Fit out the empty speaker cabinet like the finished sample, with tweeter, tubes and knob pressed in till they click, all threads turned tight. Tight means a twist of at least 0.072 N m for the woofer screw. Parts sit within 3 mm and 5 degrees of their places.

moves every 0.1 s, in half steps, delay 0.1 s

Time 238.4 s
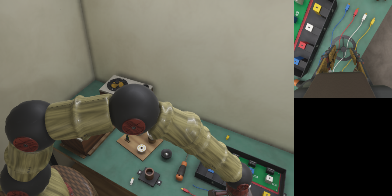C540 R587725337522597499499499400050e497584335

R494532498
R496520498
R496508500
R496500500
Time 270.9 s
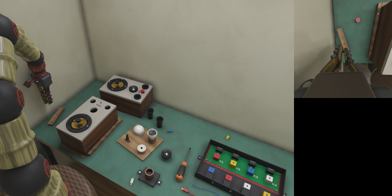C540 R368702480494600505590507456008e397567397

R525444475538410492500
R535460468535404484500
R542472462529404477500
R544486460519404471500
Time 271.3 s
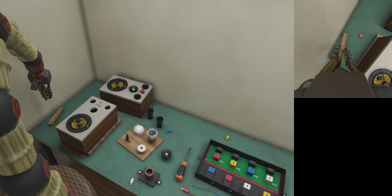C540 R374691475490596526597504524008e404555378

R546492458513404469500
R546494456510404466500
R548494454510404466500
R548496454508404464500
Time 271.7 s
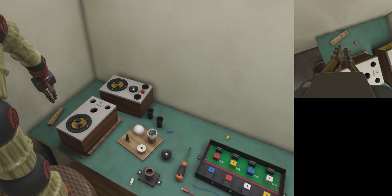C540 R383690466491595529558481579008e409552370

R548498454506404464500
R548500454502404466500
R548502454498402466500
R548502456495402468500
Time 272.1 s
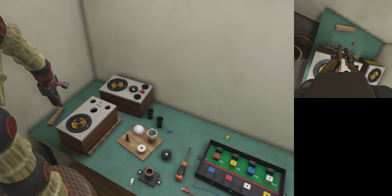C540 R393690457494596527489473596008e412549364

R546504456493404470500
R542510460489408473500
R534518463483414477500
R523522473479430485500
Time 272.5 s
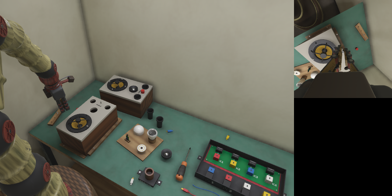C540 R402692449497598518427486567008e414549364

R515520485478446491500
R508516490482462495500
R506512490486472495500
R504506492490482498500
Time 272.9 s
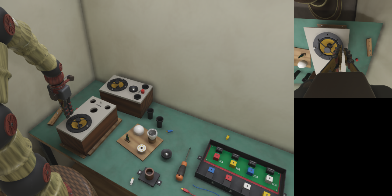C540 R405696446499600504408497540008e413551370

R502502494494490498500
hold
hold
hold
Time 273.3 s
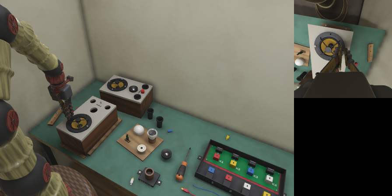C540 R405697445501600499405501532008e413552373

R500498498
R502502498
R502504498
R502506498
R502506496
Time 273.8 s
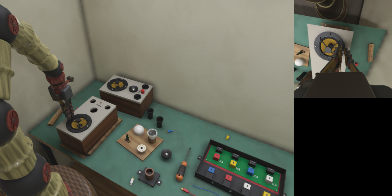C540 R406698446501600499405501532008e413553374

R502508496
R500506496
R500506498
R500506498
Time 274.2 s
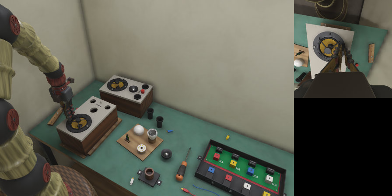C540 R406700446501600499405501532008e413554376

R500506498
R500504496
hold
R500496496
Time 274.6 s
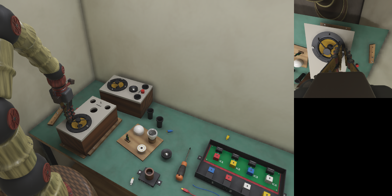C540 R406702446501600499405501532008e413554376

hold
hold
hold
hold
hold
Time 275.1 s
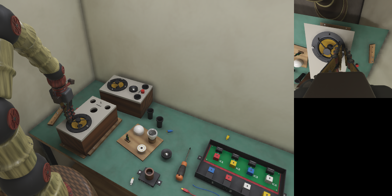C540 R406702446501600499405501532008e413554376

R498498498500548502500
R496498500500596502500
R496498502500620500500
R496498502500620500500
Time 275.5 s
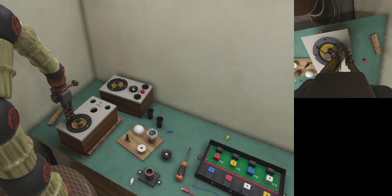C540 R405702446500600499435501576008e413554377

R498498502502620500500
R500498502502620500500
R500498504500620500500
R502498504500620502500
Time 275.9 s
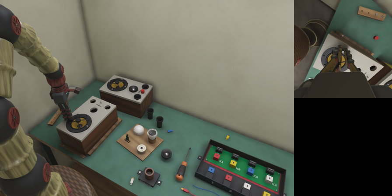C540 R405702447501600499515501599008e412554378

R504498502502620500500
R504498502502622500500
R506498500500622500500
R506498500500620500500
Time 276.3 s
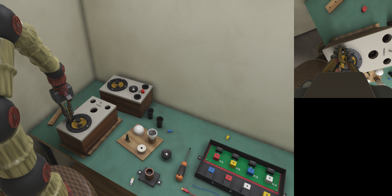C540 R405702448500600499585500552008e413555378

R506498498500620500500
R506498498500620500500
R506498496500620500500
R506498494500620500500
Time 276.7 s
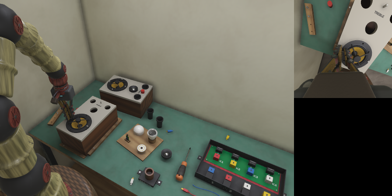C540 R407702448500600499595500470008e413555379

R506498494502622500500
R504498492500622500500
R504498492500620500500
R502498492500620500500
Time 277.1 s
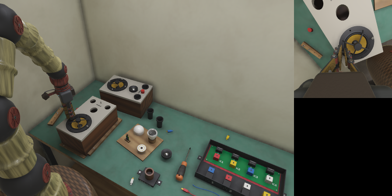C540 R407702448500600499539499408008e414554378

R500498492500620500500
R500498492500620500500
R498498492500620500500
R496498492500620500500
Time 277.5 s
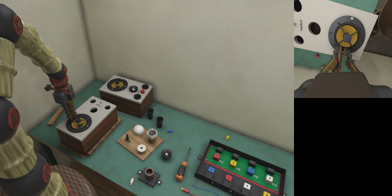C540 R407702446500600499466499406008e414554377

R496498492500620500500
R496498494500614500510
R496498496500574500500
hold
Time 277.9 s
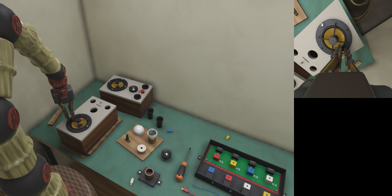C540 R407702446500600499408500460008e413554377

R500498496500504500500
hold
hold
hold
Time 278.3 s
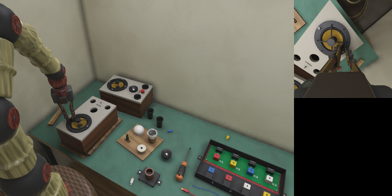C540 R407702446500600499406500465017e413554377

hold
R498482502516478501503
R492464510530456501500
R483450519534434498500
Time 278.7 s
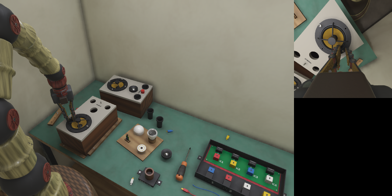C540 R406699447499600509412504452018e414551370

R473452529528422493500
R458466550521416489500
R445480566517414487500
R439490575515414485500
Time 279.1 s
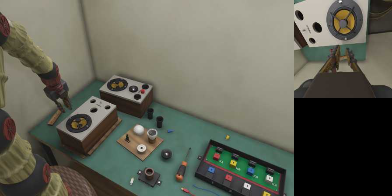C540 R399693454496597523447517417021e413550366

R434492577515414485500
R433494575513416485500
R435500573511416482500
R441512567503414482500
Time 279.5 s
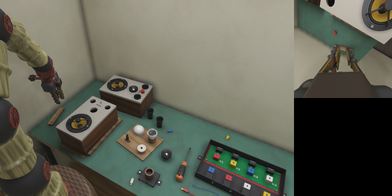C540 R386692471491596527506528404021e409553375

R447526558495414482500
R460546546487414481500
R469564533481416483500
R479580521483428487500
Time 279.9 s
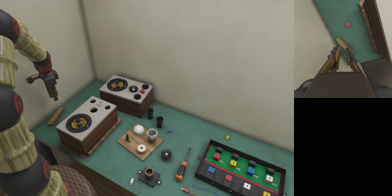C540 R375702484491599512569515430021e402566396

R485588513488444493500
R490582510496468498500
R492566508500488500500
R494546504502498500500
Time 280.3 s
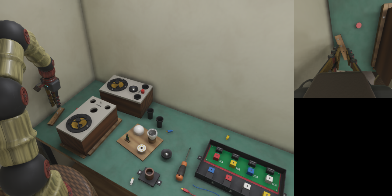C540 R372719487492600503586509450021e398578408

R496530502
R498518502
R498510500
R498504500
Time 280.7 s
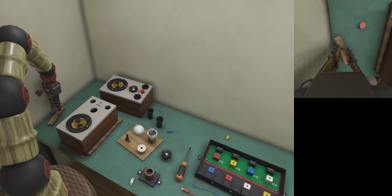C540 R372724488492600504586509450021e397582411

hold
R500498498
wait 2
R496508500500500500497
R494518502
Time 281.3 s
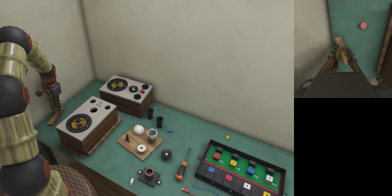C540 R371725488492600504586509450021e396583412

R492522502
R494516502
R498514498
R500510496
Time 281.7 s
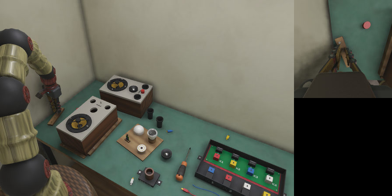C540 R370730489492600504586509450018e395586414

R502504496
hold
R500496498
R500496498500500500483
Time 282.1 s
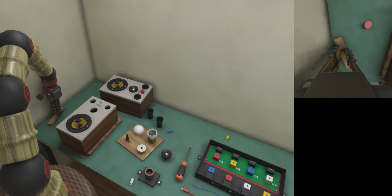C540 R370732489492600504586509450018e395587414

hold
hold
R500496496
hold
hold
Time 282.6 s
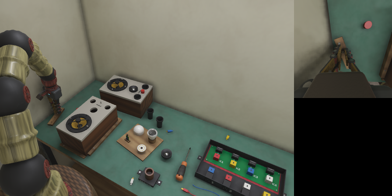C540 R370732489492600504586509450009e395587414

hold
hold
hold
hold
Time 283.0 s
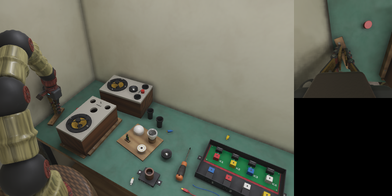C540 R370732488492600504586509450008e395587414

hold
hold
R500492498
R500488498
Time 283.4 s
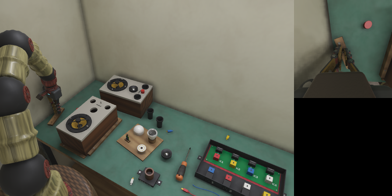C540 R370732488492600504586509450008e395587414

R502480496
R502474494
R504462492
R507450488500496500500
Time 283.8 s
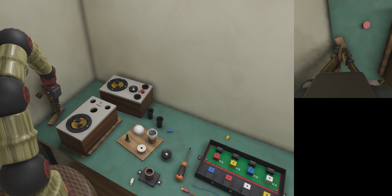C540 R370728488492600504586509450008e396585413

R511426484502478498500
R513404481504456496500
R513390479510434494500
R513386477520420495500
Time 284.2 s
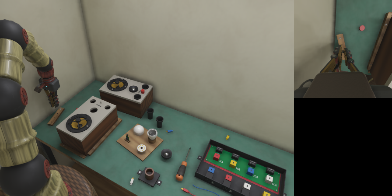C540 R372712485492600505595509469008e398576406

R517386475530412493500
R521392469538412490500
R530408453539414484500
R539426440537414480500
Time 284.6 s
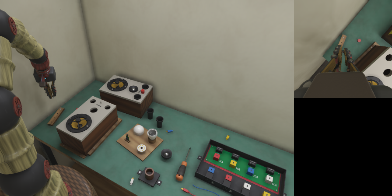C540 R376690480489597523595503532008e403560387

R549452424527414473500
R558470413517416469500
R560486405510416464500
R562492403504416464500
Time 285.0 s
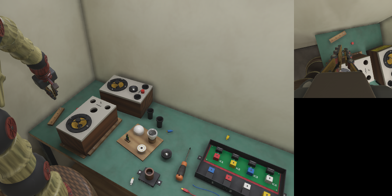C540 R386681464489593534558478579008e410550364

R563500401500416464500
R564502403496416464500
R562508405496416464500
R560512409496414466500
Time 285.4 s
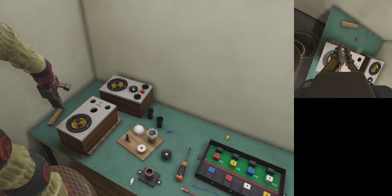C540 R399682444493595529497470595008e415546348

R550522422493414468500
R539532442489414471500
R526542463483418475500
R515548475479424481500
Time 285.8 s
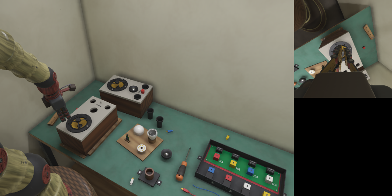C540 R409688429498598519432484571008e417546343

R509540484479438487500
R507528486480452493500
R505518488482466495500
R502512490486476497500
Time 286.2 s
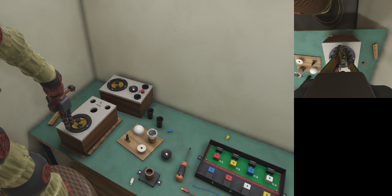C540 R410695427499600506411497545008e416548352

R502506494492486498500
R502502496496492500500
R500498496498496500500
R500498496
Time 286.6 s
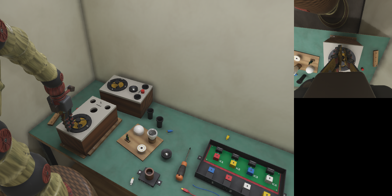C540 R411697426500600499407500536008e416549358

hold
hold
R500500498
R500502498
R500506498
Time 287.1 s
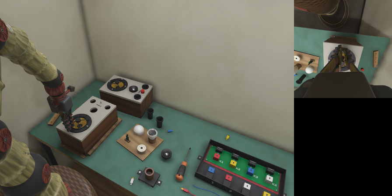C540 R411698426500600499407500536008e416549358

R500506498
R500508496
R500508496
R500508496
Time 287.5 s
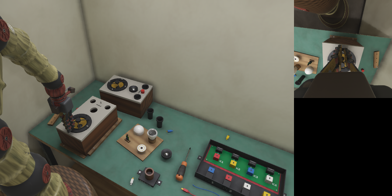C540 R411700426500600499407500536008e416550359

R500506498
R500506498
R500506498
R500504498
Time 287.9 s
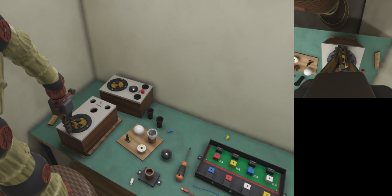C540 R411702426500600499407500536008e415551361

R500496498
hold
hold
hold
hold
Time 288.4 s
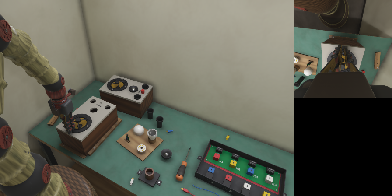C540 R411702426500600499407500536008e415551361

hold
R498498500500548500500
R496498502500596500500
R496500502500618500500
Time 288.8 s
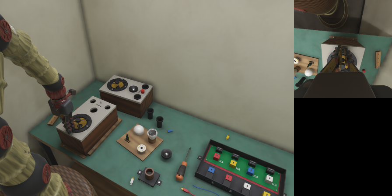C540 R410702426500600499417501555008e415551362

R498500504500620500500
R498500504500620500500
R500500504500620500500
R502500504502620500500
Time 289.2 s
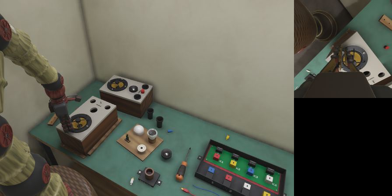C540 R409702428500600499487501599008e415551363

R502500502502622500500
R504500502500620500500
R506500502500620500500
R506500500500620500500
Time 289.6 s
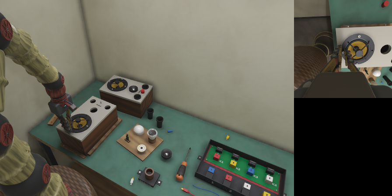C540 R410702429500600499558501581008e415551364

R506500498500622500500
R506500498500622500500
R506500496500620500500
R506500494500620500500
